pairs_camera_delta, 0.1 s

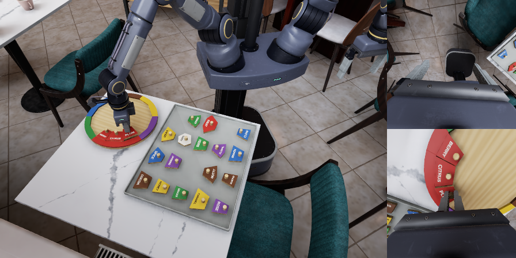R -253 -6 961, 0 64 77, -21 -75 62, 11. L 527 -185 810, 0 64 77, -98 17 -14, 110. Base. Camera 1532, 0 -64 -77

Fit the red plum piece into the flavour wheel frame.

R: position x=-1 y=+4 z=+4 grip=-4 | L: position x=+0 y=+0 z=+0 | base forward=+0 left=+0 turn_left=+0.0
